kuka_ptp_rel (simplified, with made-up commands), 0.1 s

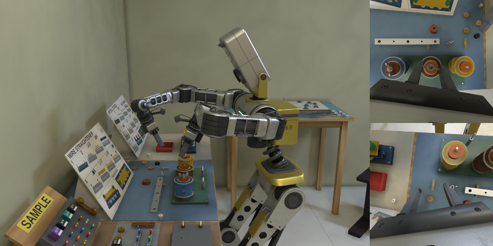R joints 97 24 -98 66 -68 109 -146, 469 -162 148, -42 -8 -90, -18 98 0, 59. L joints 104 31 -96 128 -104 78 78, 378 38 162, 40 -16 -91, -38 -93 0, 40. Torso joints 363. Base. Camera 555 1540 733, -12 -95 -28, -99 13 -2

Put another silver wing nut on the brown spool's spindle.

R: PTP_REL {A1 0.01, A2 0.12, A3 0.01, A4 0.13, A5 0.00, A6 -0.03, A7 0.01}
L: PTP_REL {A1 -0.55, A2 -0.58, A3 -0.49, A4 0.18, A5 -1.00, A6 0.12, A7 1.37}
L: GRIP(31.6)
